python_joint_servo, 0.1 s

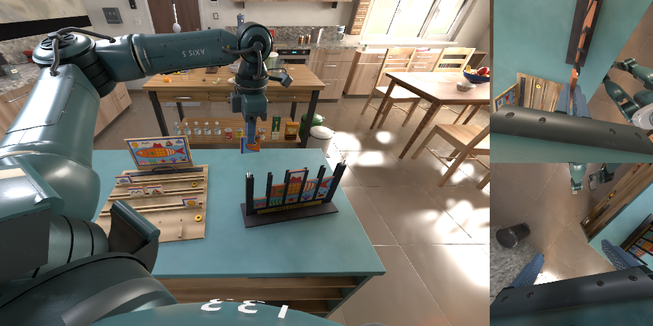R joints 135 60 -99 120 -55 104 -117, 320 -240 418, 0 0 -100, 0 100 0, 110. L joints 114 55 -103 101 -76 95 -1, 456 275 314, 0 1 -100, -71 -70 -1, 7. Torso joints 496. Base. Head 34 40. Camera 99 48 583, 63 43 -64, 56 -83 0
right.servo_j([2.359, 1.048, -1.732, 2.096, -0.963, 1.823, -2.047])
right.gripper.move(0.110)
left.servo_j([1.987, 0.953, -1.797, 1.755, -1.324, 1.651, -0.011])
left.gripper.move(0.007)
torso.move(0.496)
base.move(0.000, 0.000, 0.000)
head.move(0.599, 0.700)

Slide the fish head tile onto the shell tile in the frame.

right.servo_j([2.359, 1.048, -1.732, 2.098, -0.963, 1.822, -2.046])
left.servo_j([1.899, 0.888, -1.814, 1.761, -1.374, 1.547, 0.057])
left.gripper.move(0.000)
head.move(0.598, 0.700)
